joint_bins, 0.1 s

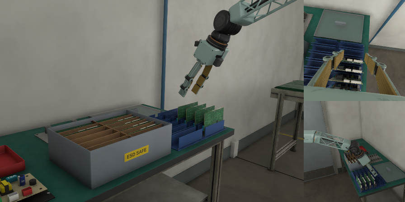R joints 13 58 55 11 40 -21, 1190 -235 914, 48 2 -88, 1 -100 -1, 86. Torso joints 24. Base. Camera 464 761 1160, 68 -69 -24, -71 -70 2

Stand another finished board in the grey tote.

128 128 128 129 127 127 125 128 128 128 128
